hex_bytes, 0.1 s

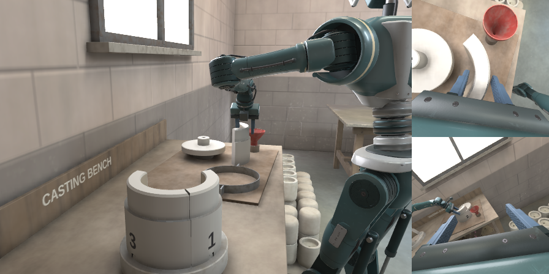R 698 49 1478, -92 22 33, 37 21 91, 110. L 167 292 1344, 9 91 40, 97 0 -23, 49. Base. Camera 434, 0 23 97, 100 -1 0

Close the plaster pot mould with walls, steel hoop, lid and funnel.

8008008008008008000007FD8028078008008008DB800800800
